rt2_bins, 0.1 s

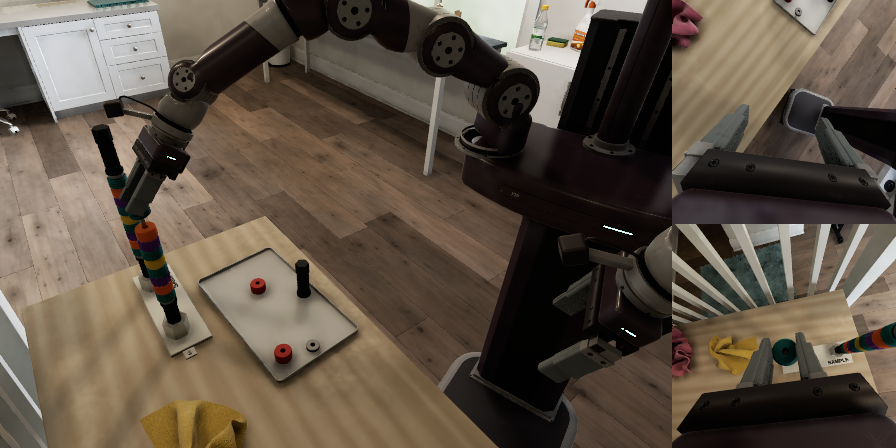R 585 -597 343, 60 -19 -78, -31 -95 0, 33. L 420 60 327, -5 -40 -92, -98 -16 12, 94. Base. Camera 873 60 763, -63 -49 -60, -61 79 0

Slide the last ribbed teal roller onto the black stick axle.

0 128 128 125 126 122 128 255 128 128 128 128 128 128 0 128 128 128
